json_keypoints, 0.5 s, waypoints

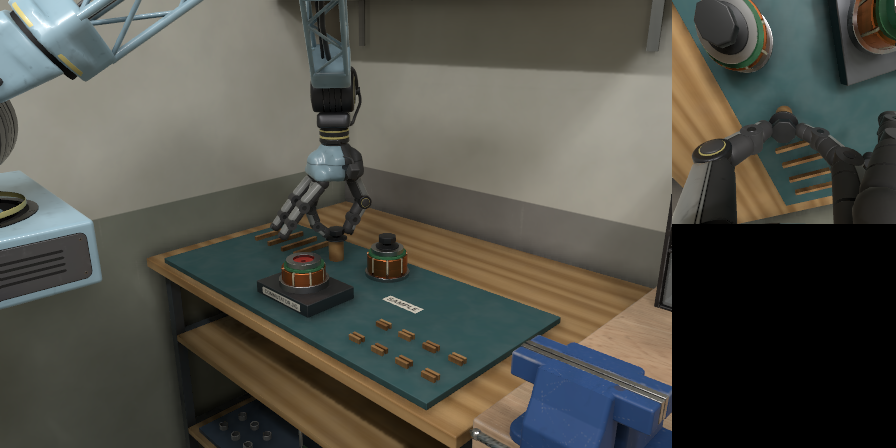R 723 119 87, -1 0 -100, -95 33 1, 28, tips 0 -27 176, 30 121 160, 0 25 178, -30 121 160. Camera -25 -826 497, 59 74 -32, 78 -63 -3
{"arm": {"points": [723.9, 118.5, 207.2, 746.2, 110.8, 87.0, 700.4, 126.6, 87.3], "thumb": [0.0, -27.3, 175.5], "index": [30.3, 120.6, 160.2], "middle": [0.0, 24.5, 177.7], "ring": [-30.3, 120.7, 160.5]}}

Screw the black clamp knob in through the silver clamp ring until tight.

{"arm": {"points": [723.7, 118.0, 254.5, 738.6, 112.9, 134.5, 707.6, 123.6, 134.6], "thumb": [0.0, -0.9, 164.3], "index": [30.3, 105.7, 170.6], "middle": [0.0, -14.6, 158.5], "ring": [-30.3, 105.9, 170.7]}}
